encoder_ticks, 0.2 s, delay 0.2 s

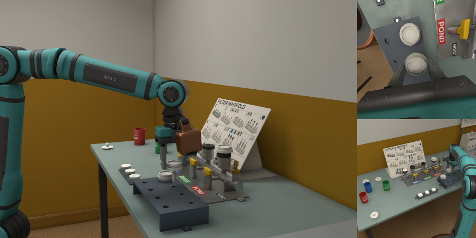R joints 24 3 101 0 76 59, 627 -255 117, 0 0 -100, 99 12 0, 57. Camera 380 -1315 439, 24 96 -16, 97 -24 0
2324,2080,3193,2048,2916,2715,57

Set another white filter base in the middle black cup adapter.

2242,2111,3099,2048,2981,2796,51
